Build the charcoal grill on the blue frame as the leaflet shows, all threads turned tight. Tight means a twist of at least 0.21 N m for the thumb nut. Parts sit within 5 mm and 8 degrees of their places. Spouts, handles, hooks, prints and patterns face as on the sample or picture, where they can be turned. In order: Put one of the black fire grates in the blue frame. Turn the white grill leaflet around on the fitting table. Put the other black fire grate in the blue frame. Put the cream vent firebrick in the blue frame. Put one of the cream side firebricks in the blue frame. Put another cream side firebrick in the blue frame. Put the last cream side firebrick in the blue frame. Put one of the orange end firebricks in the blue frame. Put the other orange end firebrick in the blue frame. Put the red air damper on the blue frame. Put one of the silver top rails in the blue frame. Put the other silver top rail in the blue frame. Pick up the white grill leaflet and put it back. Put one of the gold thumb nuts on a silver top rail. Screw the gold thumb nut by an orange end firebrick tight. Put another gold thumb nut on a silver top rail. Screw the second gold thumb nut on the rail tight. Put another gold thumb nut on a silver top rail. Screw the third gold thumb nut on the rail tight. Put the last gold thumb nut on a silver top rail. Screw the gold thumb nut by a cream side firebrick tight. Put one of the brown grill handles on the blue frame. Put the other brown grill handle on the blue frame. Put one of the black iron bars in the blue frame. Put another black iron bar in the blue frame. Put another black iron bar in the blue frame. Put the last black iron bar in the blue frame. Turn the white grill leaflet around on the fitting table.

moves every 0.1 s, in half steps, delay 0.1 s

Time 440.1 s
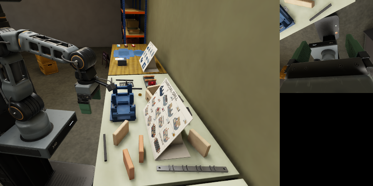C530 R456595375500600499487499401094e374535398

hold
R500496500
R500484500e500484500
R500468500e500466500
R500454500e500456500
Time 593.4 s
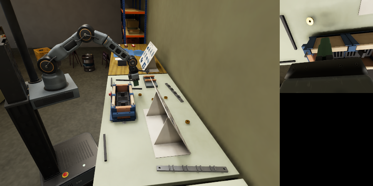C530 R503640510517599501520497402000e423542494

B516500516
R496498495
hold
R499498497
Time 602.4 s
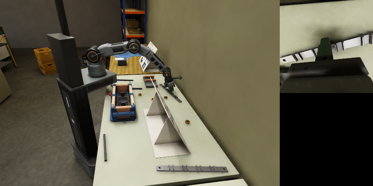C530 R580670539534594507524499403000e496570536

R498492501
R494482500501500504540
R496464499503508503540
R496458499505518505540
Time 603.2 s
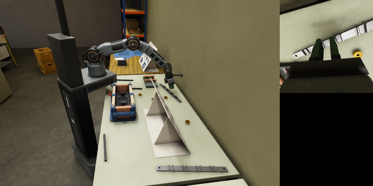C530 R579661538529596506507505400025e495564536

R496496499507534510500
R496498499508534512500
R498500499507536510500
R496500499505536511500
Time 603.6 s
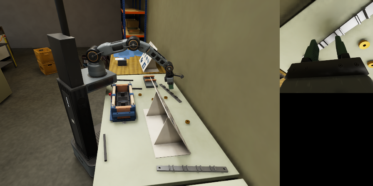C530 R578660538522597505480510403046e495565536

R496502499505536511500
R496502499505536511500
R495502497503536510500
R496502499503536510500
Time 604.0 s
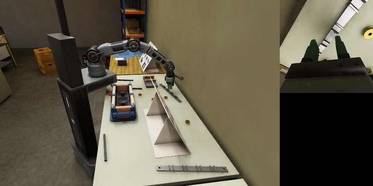C530 R577660538515599504454511412046e496568536

R496504499503536510500
R498504499503536510500
R495506497501536510500
R496508499501536510500
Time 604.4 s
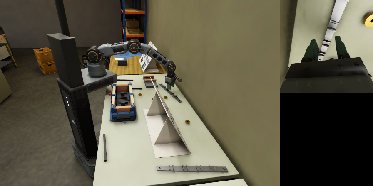C530 R576661538510599502434508425046e496571537

R496508499501536510500
R496510499498536509500
R496512499498532507500
R496516499500524506500
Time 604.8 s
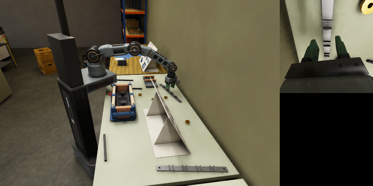C530 R575663537503600500414502449046e497575537

R498516499499518504500
R499516498499512504500
R500510500501506502500
hold
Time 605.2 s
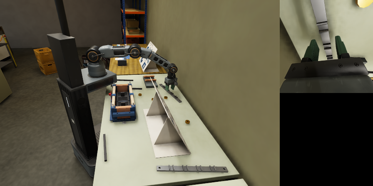C530 R574666537499600499408499462046e498580537

hold
hold
hold
R502510501499500498500
R503520503
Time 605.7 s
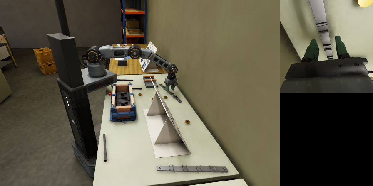C530 R574667537499600500407499463046e498581537

R503526503498500499500
R502528501
R500524500
R500518500
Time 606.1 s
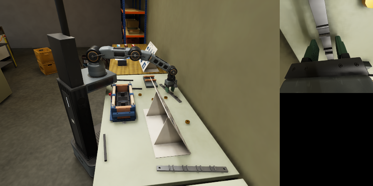C530 R575671537500600499407499463046e498586537

R500508500
hold
hold
R500500500500500500460
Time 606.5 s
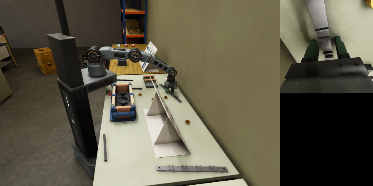C530 R575674537500600499407499463046e498588537

R500500500500500500460
R500500500500500500460
R500500500500500500460
hold
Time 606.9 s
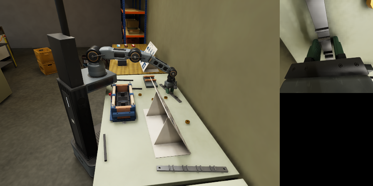C530 R575674537500600499407499463035e498588537

hold
hold
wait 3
R500484500
R498466501
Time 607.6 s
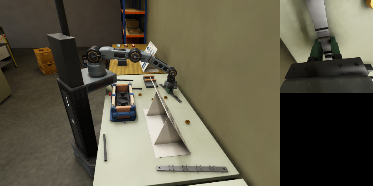C530 R575674537500600499407499463024e498588537

R493436504
R482414509
R471412516500498500500
R461422523
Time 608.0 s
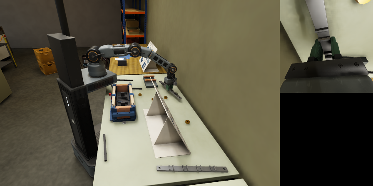C530 R573664538500600499407499463024e497575538

R446432532500498500500
R434436539500496500500
R419444545
R412452549500496500500
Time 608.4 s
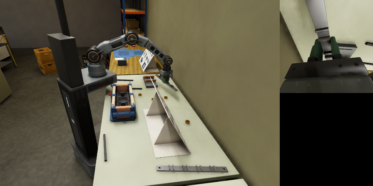C530 R563649544500600499408500461024e490553541

R405460553500494500500
R403466554501494502500
R402474556501494502500
R400480557
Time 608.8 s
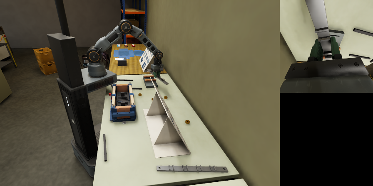C530 R543641555500600499409500458024e478536546

R400484557500494500500
R400484557500494500500
R400486557500494500500
R400488557501494502500
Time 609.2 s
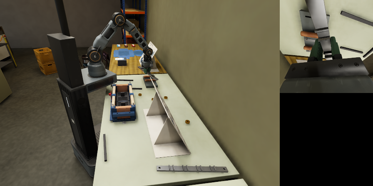C530 R522638568501600499411500454024e466525551

R400490557
R400490557502496499500
R400490557502494499500
R400490557501494502500
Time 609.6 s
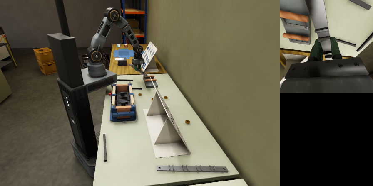C530 R501636580501600499413500451024e454519555

R400490557501494502500
R402490556500494500500
R407490553500494500500
R418490548
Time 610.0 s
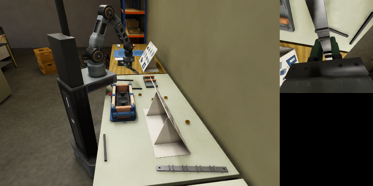C530 R480635592501600499415500448024e443515558

R437492536501496502500
R459494526
R481496514
R493496506
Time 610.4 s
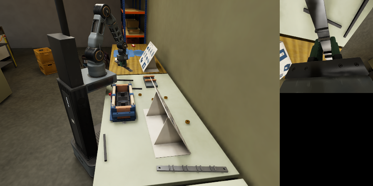C530 R466634600501600499416500445024e437514560

hold
hold
hold
B495500506
B487500517
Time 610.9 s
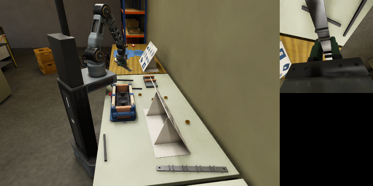C530 R465634601500600499416500445024e436514560

B477499530
B468499542
B459498551
B452497560
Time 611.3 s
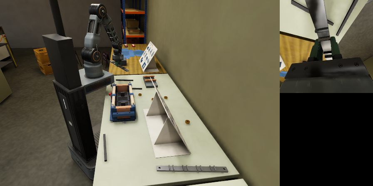C530 R454634599500600499421500439024e428514556

B446497567
R498496498 B442496572
B439496576
B437495579
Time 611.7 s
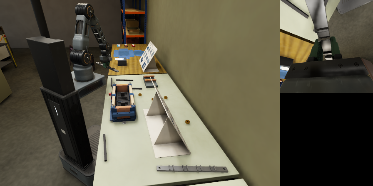C530 R424634589501600499434500425024e407514542

R500494500 B437495577
B438495576
B441496571
B445496566
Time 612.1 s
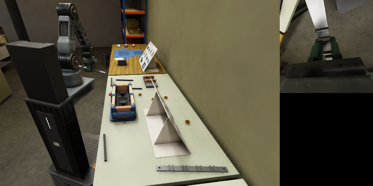C530 R392634570501600500454500411024e386514520

B451497560
B459497551
B467498540
B476499529
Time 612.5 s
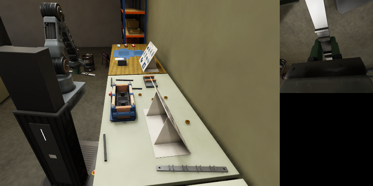C530 R370634549501600500471500404024e374514500

R502496501 B485499516
R504498502 B493499506
B493499495
B485500482
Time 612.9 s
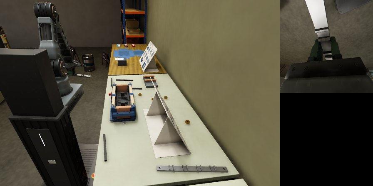C530 R365634542501600500476500403024e371514492

B473500466
R503494495 B462501451
B454502439
B447503429
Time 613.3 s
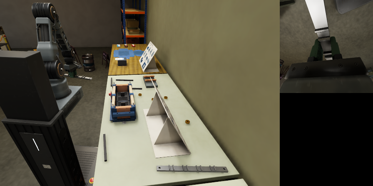C530 R372634532501600500469500405024e374514483

R501494498 B442504423
B438505419
B437505418
R500496500 B438505421
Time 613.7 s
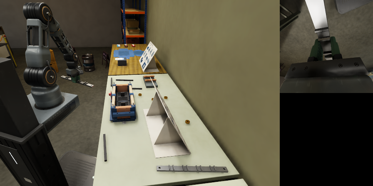C530 R386634507501600500450500414024e378514458

B441505425
B445505432
B452504442
B461503454
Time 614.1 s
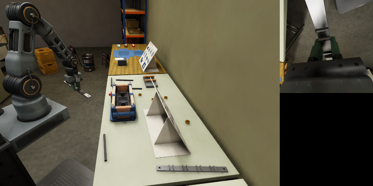C530 R395634481500600500433500425024e377514432

B471502466
R500498504 B481502479
hold
R498496502
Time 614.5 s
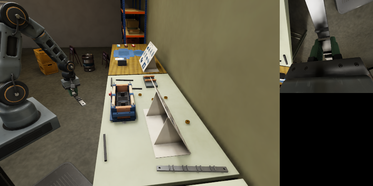C530 R397634462500600500424500435024e373514419

hold
hold
hold
B502500497
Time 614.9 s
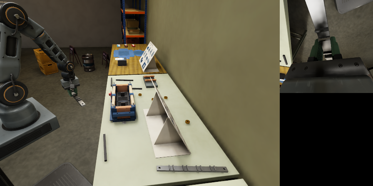C530 R397634462500600499424500435024e373514418

B510500488
B521500474
B532499457
R504498501 B542497442
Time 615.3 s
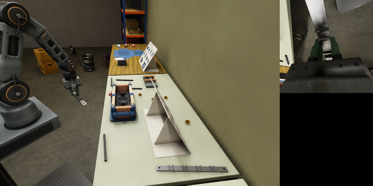C530 R401634464501600500423500437024e376514421

R504496499 B550496433
B557496428
B561495424
B564494420
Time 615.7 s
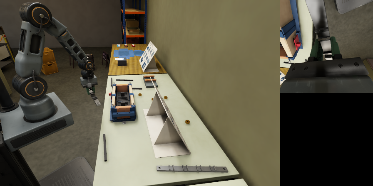C530 R429634469500600499413500451024e397514431

B565494420
B564494425
B560495429
B555495436
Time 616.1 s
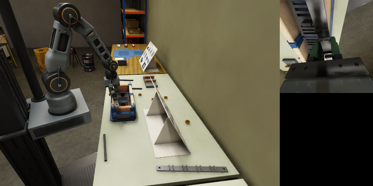C530 R466634468500600499404500473024e426514438

B547496446
B539497457
B529498470
B518498482
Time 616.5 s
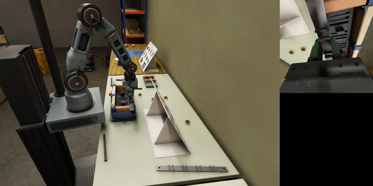C530 R494634461500600499400500490024e449514439

hold
R496494501
hold
hold
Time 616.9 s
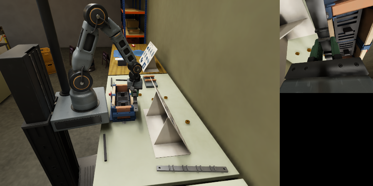C530 R499634460500600499400500493024e454514440

B500500500
E509500
E532500
E564500
